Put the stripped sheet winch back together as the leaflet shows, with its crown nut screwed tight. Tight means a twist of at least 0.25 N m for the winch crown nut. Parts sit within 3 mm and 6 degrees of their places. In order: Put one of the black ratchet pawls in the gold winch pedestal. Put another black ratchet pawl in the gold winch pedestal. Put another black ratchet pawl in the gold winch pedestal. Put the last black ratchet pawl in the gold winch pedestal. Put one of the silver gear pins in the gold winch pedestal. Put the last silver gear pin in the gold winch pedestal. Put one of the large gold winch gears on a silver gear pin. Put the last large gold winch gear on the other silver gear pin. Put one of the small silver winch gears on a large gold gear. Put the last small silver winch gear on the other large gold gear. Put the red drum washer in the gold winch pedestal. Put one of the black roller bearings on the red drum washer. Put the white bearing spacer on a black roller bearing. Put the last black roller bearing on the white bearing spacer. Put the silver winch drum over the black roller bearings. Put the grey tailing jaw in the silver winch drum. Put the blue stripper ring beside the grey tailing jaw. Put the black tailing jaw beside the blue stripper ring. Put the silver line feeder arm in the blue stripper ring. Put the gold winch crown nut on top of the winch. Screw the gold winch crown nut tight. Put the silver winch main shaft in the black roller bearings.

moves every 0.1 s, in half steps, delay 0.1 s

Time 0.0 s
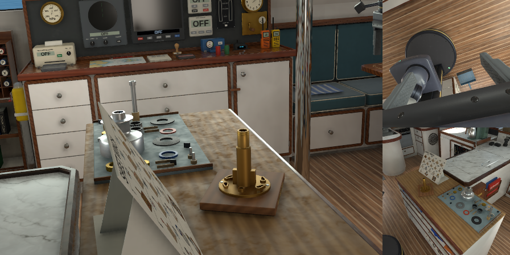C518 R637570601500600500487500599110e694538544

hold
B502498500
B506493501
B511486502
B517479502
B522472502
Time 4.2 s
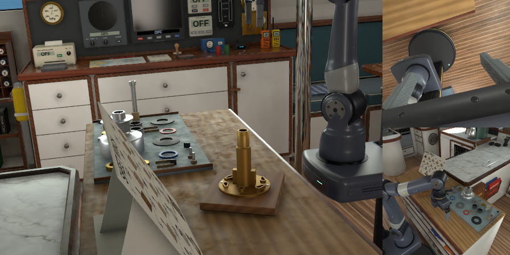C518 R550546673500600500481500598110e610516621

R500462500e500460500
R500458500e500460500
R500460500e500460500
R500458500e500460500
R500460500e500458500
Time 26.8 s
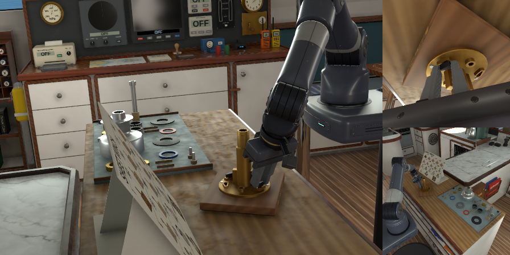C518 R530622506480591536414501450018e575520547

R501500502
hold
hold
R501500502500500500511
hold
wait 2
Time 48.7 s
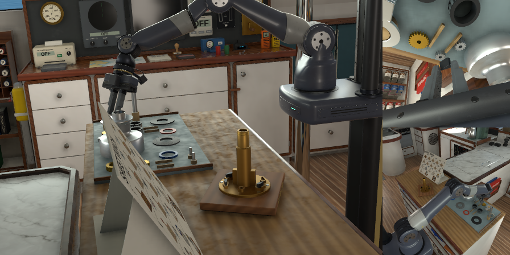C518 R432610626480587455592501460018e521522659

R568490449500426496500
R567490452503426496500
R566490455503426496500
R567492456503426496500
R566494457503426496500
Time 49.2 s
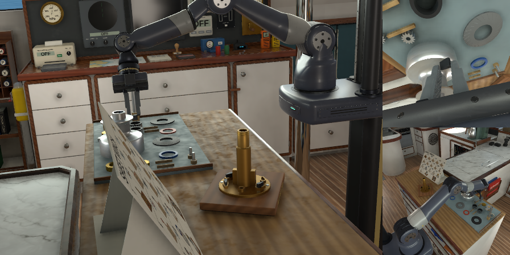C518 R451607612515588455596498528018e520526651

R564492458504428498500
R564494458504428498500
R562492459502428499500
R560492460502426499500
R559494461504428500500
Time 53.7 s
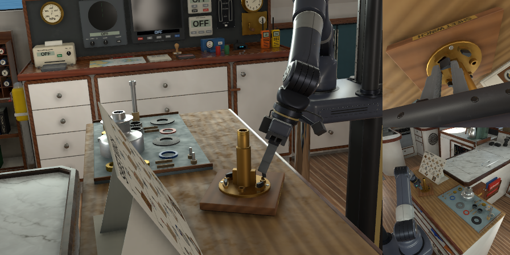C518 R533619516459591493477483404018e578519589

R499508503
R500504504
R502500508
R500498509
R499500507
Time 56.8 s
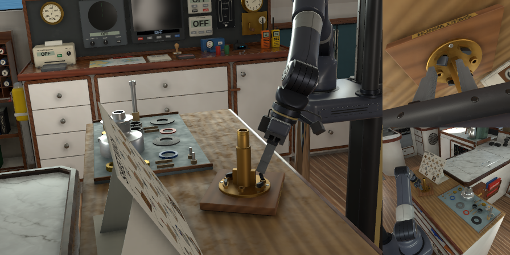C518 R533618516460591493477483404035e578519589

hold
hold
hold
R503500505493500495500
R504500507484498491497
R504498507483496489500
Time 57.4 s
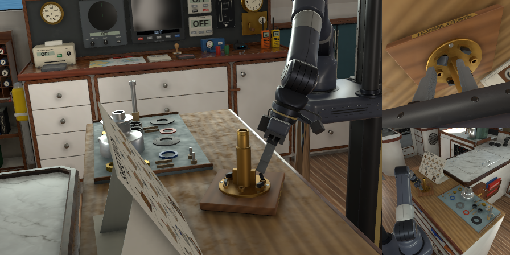C518 R533618516462592490477480405035e577516591

R506498506483496489500
R503500505483498489500
R501500506483498489500
R503500505483496489500
R501500506483496489500
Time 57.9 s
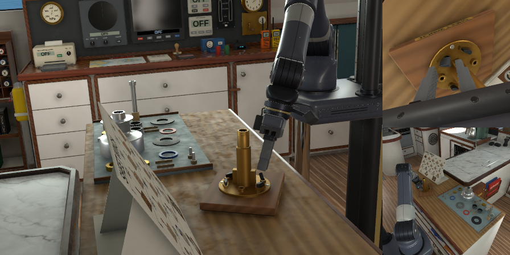C518 R534618517472592473477466409032e574511596

R503500505484498488500
R500498504484498488500
R500500504483496489500
R500500504483496489500
R501498506483498489500
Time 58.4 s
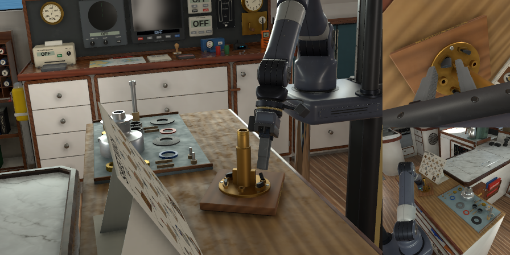C518 R534619518484589457475454415032e570508600

R500498504485498490500
R499498503490498494500
hold
hold
hold
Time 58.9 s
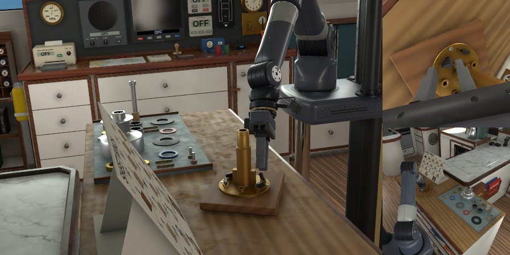C518 R534618519489586450473449418032e568507601

R502504499502500499494
R503508496
R502510495502500499500
R500508496
R500508496
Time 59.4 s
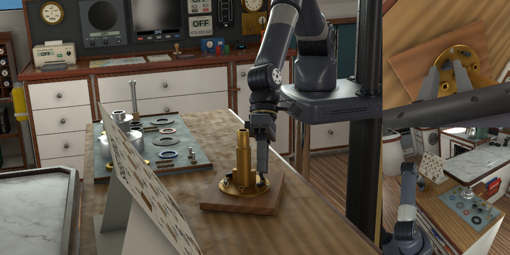C518 R534621517489587451473450418026e568510600

R501508497
R500504500
hold
R501498502500500500493
hold
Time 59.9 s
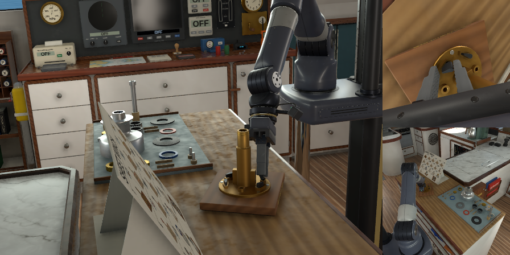C518 R534622517490587451473450418023e567511599

R500498500500500500493
R500500500500500500493
R501500502
R501500502500500500493
R501500502500500500504
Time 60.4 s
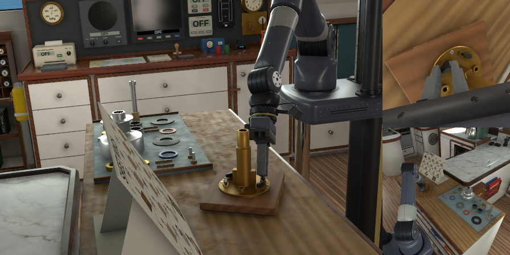C518 R534622517489587451473450418018e567511599

hold
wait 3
R503500501511500503500
R502500499519502506500
R502500499522504506500
R500498500523504505500
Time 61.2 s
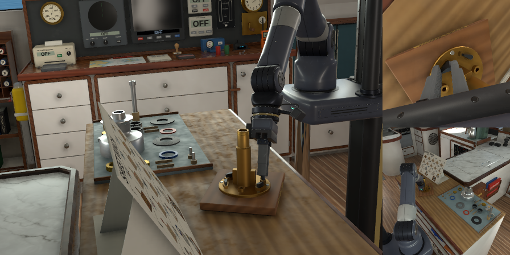C518 R534622516486591462473459413018e569512597

R500498500523504505500
R502496499524504507500
R502496499524504507500
R500496500522504506500
R498496501522502506500
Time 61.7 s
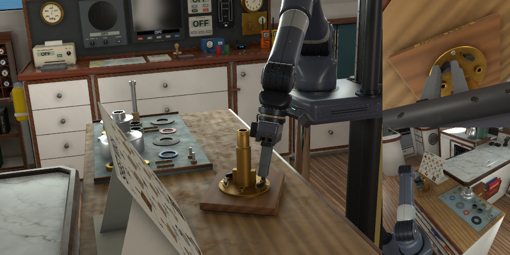C518 R534621516479597484472479407018e572518591

R500496500522502506500
R503496501514502504500
hold
hold
hold
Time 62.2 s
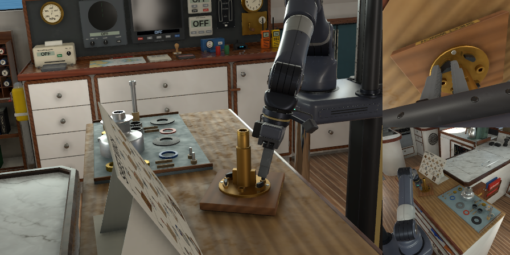C518 R534621516477597495471488405018e573522589

R500498504498502501500
R498500505
R498500505499502498500
R501500506502502499500
R502500504511500503500
R501502502521500505500
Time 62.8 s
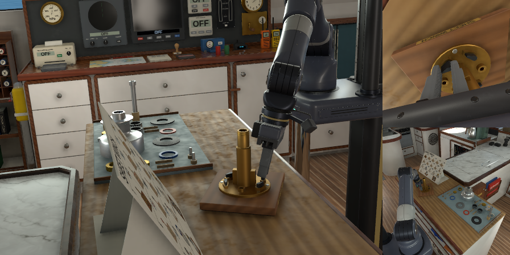C518 R534621516476597496470488405018e574523588

R501502502523500505500
R500502500521500505500
R501504502513500502500
hold
R501500502
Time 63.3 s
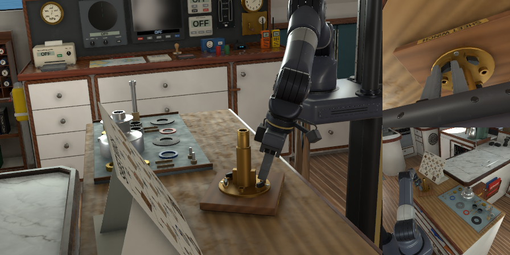C518 R534623516473596512470504405018e574533584

R501502502
hold
hold
R501500502500500500510
hold
hold
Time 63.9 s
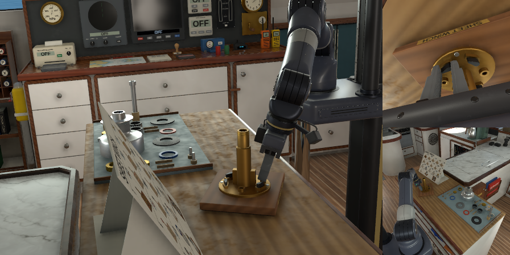C518 R534623516473596512470504405025e574533583

hold
hold
hold
R505464513
R507432530
R492428566
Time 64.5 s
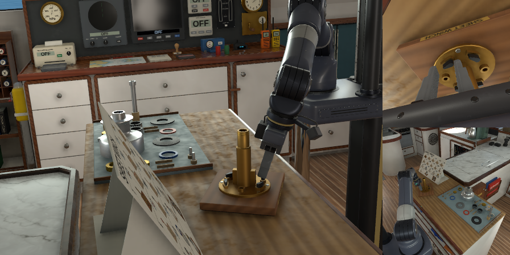C518 R535614520473596512470503405028e575526586

R471444598
R455460613
R448474613
R442484611
R439490613
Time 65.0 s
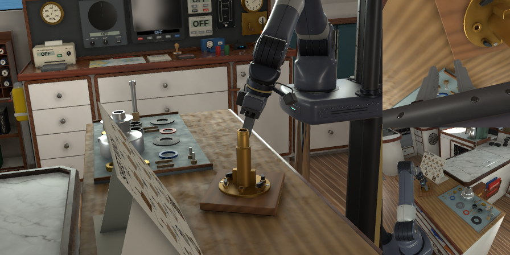C518 R522606548473596511470503405028e570503604

R439496610
R435498611
R435502611
R436506608
R434512609
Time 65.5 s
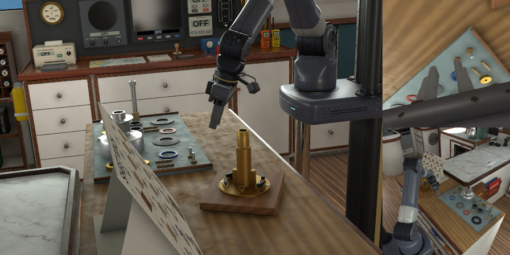C518 R504607578473596512470503405028e562495620

R434518604
R440530594
R450538580
R472526549
hold
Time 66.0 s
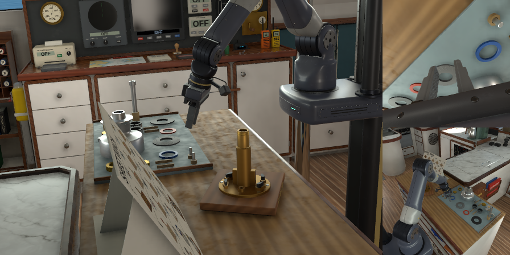C518 R490614600473596512470503405028e552496628

R501498502
hold
R501498502 B500501500
B500507500
B500519500
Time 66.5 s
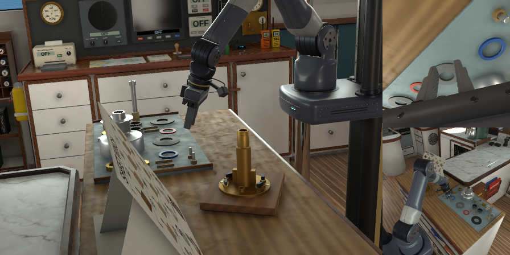C518 R490614599473596512470503405028e552496627

B500532500
B499544500
B499553500
B499558500
B499561500
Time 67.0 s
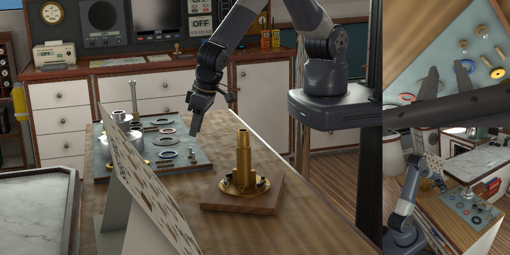C518 R495614575473596512470503405028e557496603

B499560501
B500558500
B500550500
B499542500
B499529500
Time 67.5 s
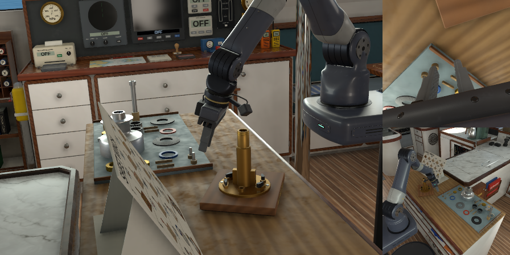C518 R501614545473595512470504405028e563496574

B500517500
hold
hold
hold
hold
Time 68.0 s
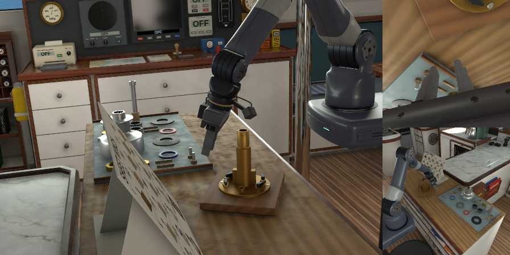C518 R501614542473595512470503405028e564496570

R492492518500528500500
R484486538499556503503
R485486543499568503500
R488490536499574503500
R488492536502576504500
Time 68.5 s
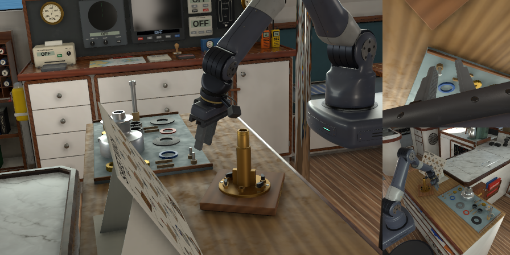C518 R498612550480595523428502430031e561498571

R488492536502576504504
R490492535502578504500
R490494535502578504500
R490498533503578501500
R490502533503576501500
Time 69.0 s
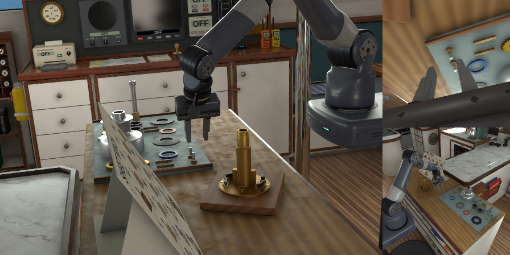C518 R495611559500594533400501498035e553504573

R492518527501560502500
R495532521501544502500
R498524513503524501500
R500506504500508500500
hold
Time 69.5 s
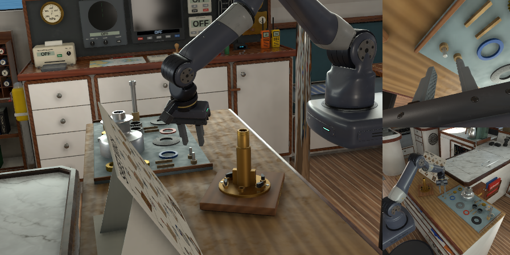C518 R493615563511594532406500533035e547509575

hold
R501500502
hold
hold
R503500501
hold
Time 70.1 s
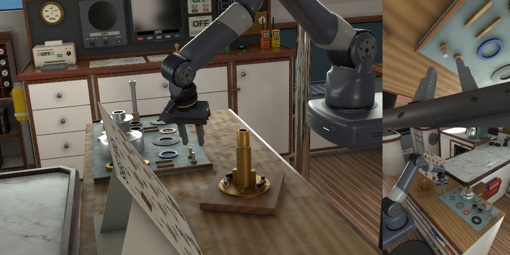C518 R493616563511594532405500532035e547509575

hold
hold
R501518502500500500493
R499538503
R499540503
R501530502501500502493
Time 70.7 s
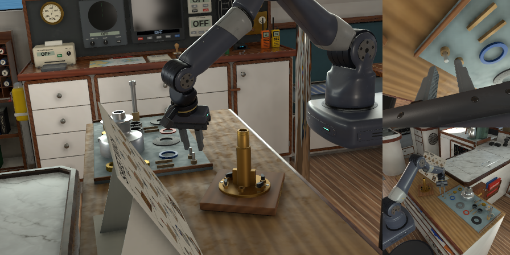C518 R493621563511594532405500532028e545513574

R501514502
hold
hold
R501498502500500500493
hold
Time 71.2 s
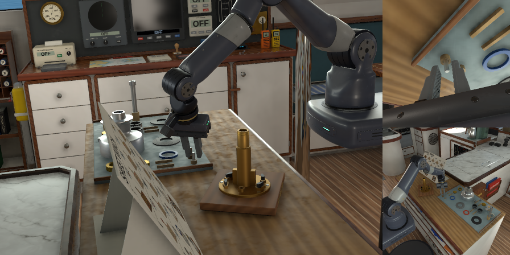C518 R493625563511594532405500533014e544514573

R503498501500500500495
hold
R501498502498500501497
hold
hold
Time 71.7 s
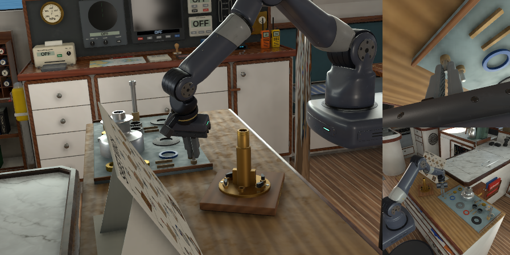C518 R493624563510594532405499533007e544514573

hold
R503498501500500500497
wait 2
R503468501
R504436495
R512416468500494500500
R519412439500488500500
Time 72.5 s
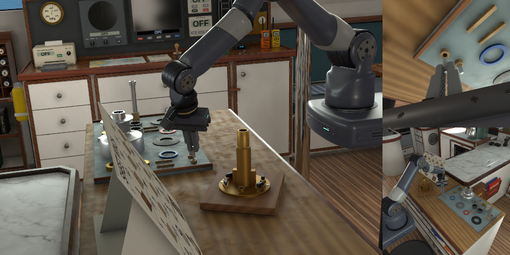C518 R493616562510594532405499532007e549508573

R527422415500486500500
R531436401500484500500
R535452392500482500500
R537464389499480498500
R541476387499480498500
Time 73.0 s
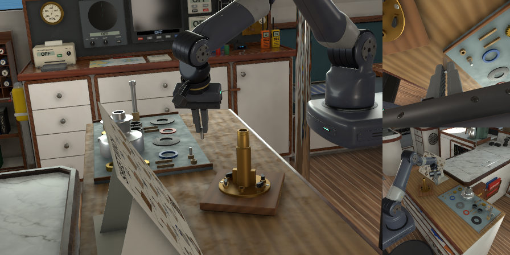C518 R502597532504594533401499515007e559506562

R543488387500482500500
R548506387500482500500
R549528398500482500500
R549558430500484500500
R544582464498486501500
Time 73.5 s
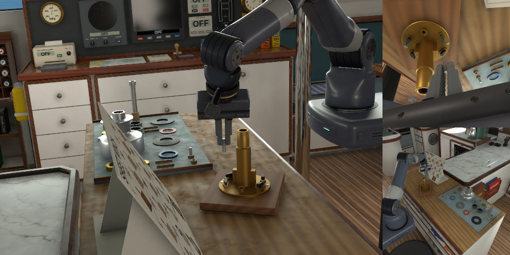C518 R515603504499594535400500498007e565516546

R529580495498490501500
R516566512
R508536514
hold
hold
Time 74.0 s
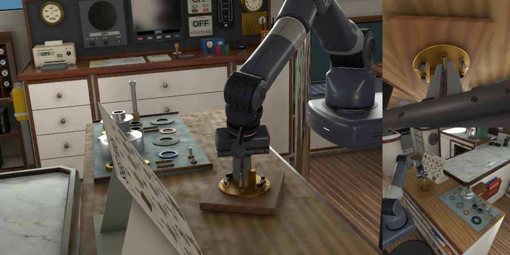C518 R519617504497594534400499493007e565519543

R501498502
hold
R503500505
R504504507
R503506505
R501506502
